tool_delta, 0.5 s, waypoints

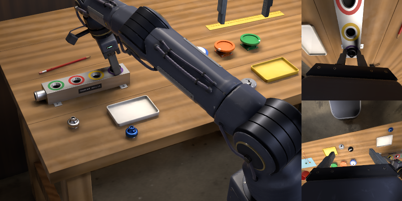R 240 586 1100, 0 100 0, -94 0 -33, 110. L -87 821 1214, 25 97 8, -32 1 95, 31. Camera 876, 1 61 79, 100 -2 0

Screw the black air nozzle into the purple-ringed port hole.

R500500500500500500500 L501501500504500518494
